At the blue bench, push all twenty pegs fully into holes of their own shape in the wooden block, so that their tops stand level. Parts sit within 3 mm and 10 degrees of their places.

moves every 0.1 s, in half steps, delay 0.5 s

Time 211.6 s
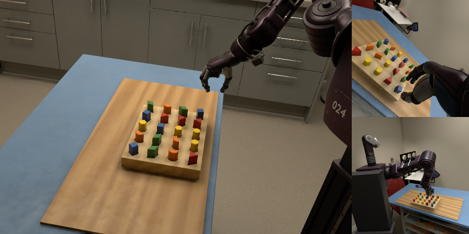C535 R536627468500600500401500510028t513519605i520560605m505560605r491534555l482533550e597532487

hold
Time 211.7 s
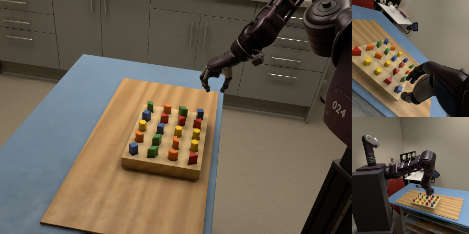C535 R536627468500600500401500510028t513519605i520560605m505560605r491534555l482533550e597532487

done
